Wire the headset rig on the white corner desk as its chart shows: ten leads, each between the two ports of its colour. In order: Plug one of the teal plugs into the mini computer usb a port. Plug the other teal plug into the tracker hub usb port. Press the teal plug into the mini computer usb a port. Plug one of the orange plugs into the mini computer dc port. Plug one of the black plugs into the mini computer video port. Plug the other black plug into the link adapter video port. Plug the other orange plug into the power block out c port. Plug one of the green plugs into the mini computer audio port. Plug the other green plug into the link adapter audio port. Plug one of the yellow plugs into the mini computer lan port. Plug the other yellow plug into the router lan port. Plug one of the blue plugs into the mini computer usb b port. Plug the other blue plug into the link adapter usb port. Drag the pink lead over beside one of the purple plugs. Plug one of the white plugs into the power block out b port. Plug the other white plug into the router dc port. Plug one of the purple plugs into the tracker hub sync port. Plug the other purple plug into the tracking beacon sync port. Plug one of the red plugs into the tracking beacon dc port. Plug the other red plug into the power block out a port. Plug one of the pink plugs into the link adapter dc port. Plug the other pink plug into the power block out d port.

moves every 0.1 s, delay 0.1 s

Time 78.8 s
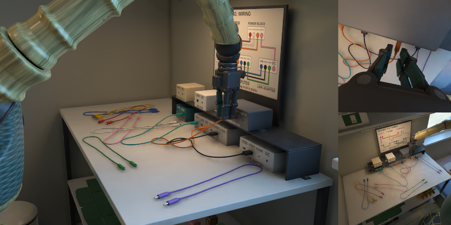C515 R545577544501600501536501407034e500457448

R451510489500523499521e474472506
R448512489500524499500e470471512
R447512488500525499500e466470518
R446512488500525499500e463472522
R446513488499525499500e460474526
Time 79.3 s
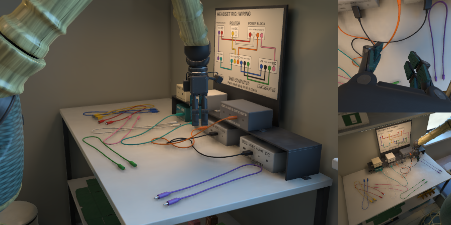C515 R518583537504600500493501400066e483442456

R447513488499526499500e458477530
R447512488499525499500e456479532
R446512489499525499500e455483533
R446513489499525499500
R447514489499525500500
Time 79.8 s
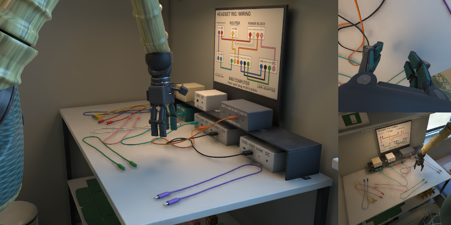C515 R489590530506600497447500415066e457431474

R451515490499524500500
R456516491499522500500
R468517494499518500500
R481515496500513500500
R492509498500507501500
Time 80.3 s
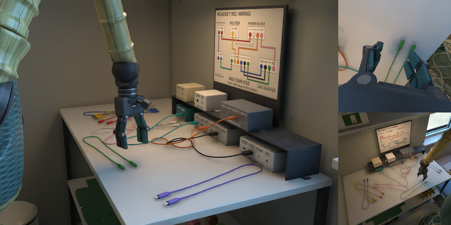C515 R467599525506600493418500442066e439431490

R498503499
hold
R500500500500500500500
R500502500500500500460
R500510498500500500460e506506507
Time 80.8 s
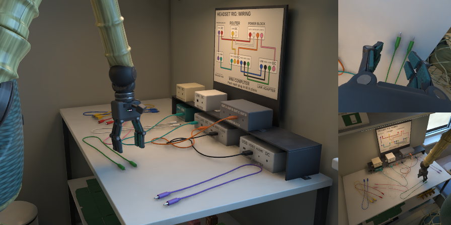C515 R466600524505600492416500446066e440431490

R500520497500499500460e509512515
R500522498500499500470e508514518
R500518499e505512515
R499512499e503509511
R499508499e502506508
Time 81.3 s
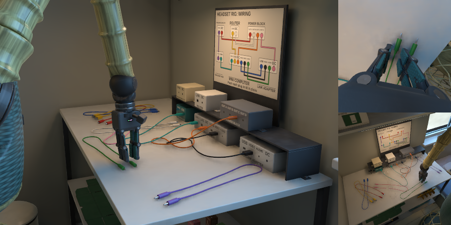C515 R466609523505600493417500445024e444438498

R500504500e501503504
Re500501501
hold
hold
R500501500500500499476
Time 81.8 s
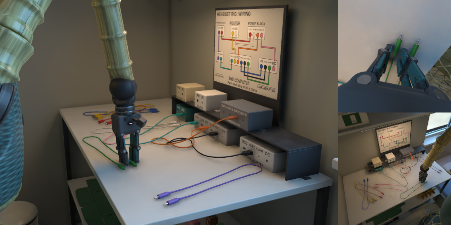C515 R466611523504600493417500445024e444438498

hold
hold
hold
R500501501500500500500
hold
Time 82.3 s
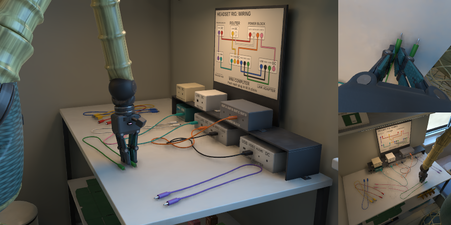C515 R466611523505600492416500445011e443438499

R500494501
R500483500
R500471499500498500500
R500463500500494500500e494476464
R505461504500487501500
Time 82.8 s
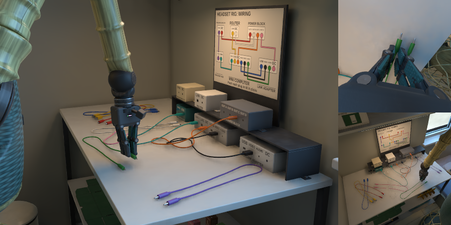C515 R466600523506600493419501441011e440431489

R516462509500478501500
R529470515499472501500
R540483521499470500500
R547494525500471500500e547515482
R548498526500473500500e550520485
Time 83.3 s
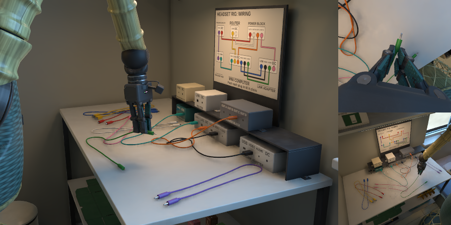C515 R482587533507600496456499410011e456429471

R548499526500473500500
R547500526501473500500
R547501527501474500500
R548501526500474500500e544531490
R547502525500474500500e543533490
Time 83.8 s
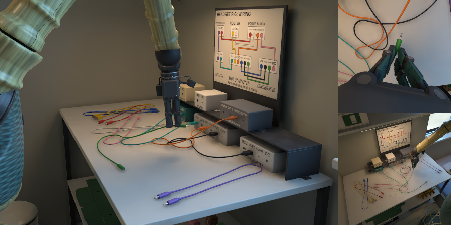C515 R508586547507600500504499400011e482444465

R546503525501474500500e539535493
R541509523501477499500e533534499
R532518518500483499500
R521528512500489499500
R510534507
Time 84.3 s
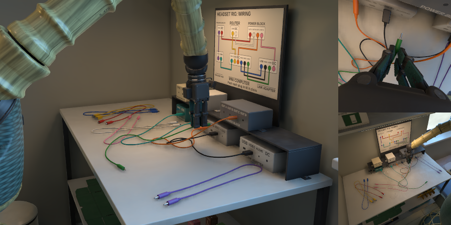C515 R528593558506600502540499408011e498461466

R505532504
R505523504501500500500e508516509
R505513504e507512504
Re503505502
R500501500
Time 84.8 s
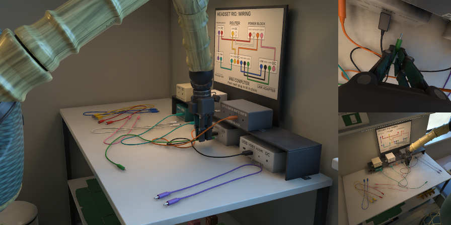C515 R531604559506600503541500409011e502468470

hold
R499500500
R502500502
R508499505500500499500
R511498506
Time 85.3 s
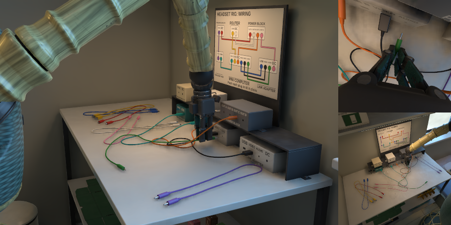C515 R532604560506600503541500409011e502469471

R511499505
R509500503
R508500502
R507499503
R506500504
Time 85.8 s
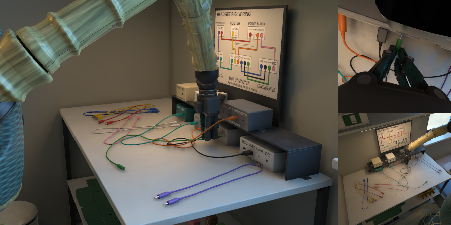C515 R537604562506600503541500409011e503471472

R507500503
R508500503e504505499
R507500504e504505499
hold
R504500503
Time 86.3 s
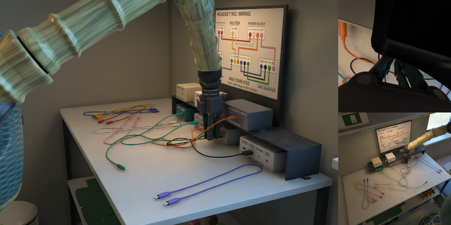C515 R539604563506600502540500409011e504473472

R503500501
R503500502
R501500502
R499500501
R498500500
hold
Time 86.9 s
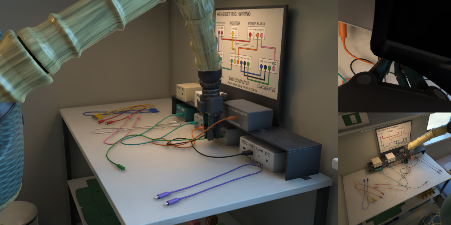C515 R539604563507600503540500408011e504472472

hold
R498499500500500500510
hold
hold
R499500500
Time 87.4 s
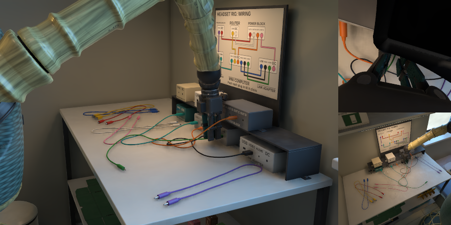C515 R538604563507600503540500408021e504472472

R498494498
R496483497
R493471497500504500500
R490464496500511501500e487477490
R481467490500516501500e482471489
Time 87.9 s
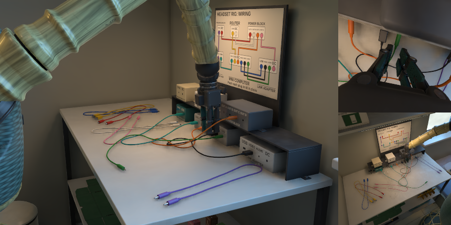C515 R536593562507600503533500406021e500465469

R467478481499519501500e476467491
R456488476499519501540e472465495
R452495474500519501540e470467496
R453498472500518501540e470470497
R452500472499518501529e470472498
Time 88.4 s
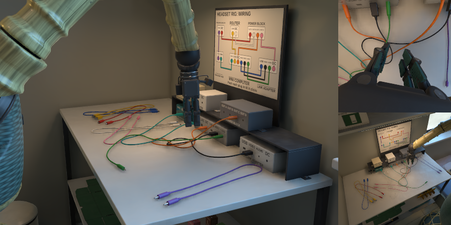C515 R514587549506600501499501400061e485447465

R452500473499518502500e469474500
R451500474500518502500e467475501
R452500473500517501500e466476501
R452500473500517501500
R452500473500518502500
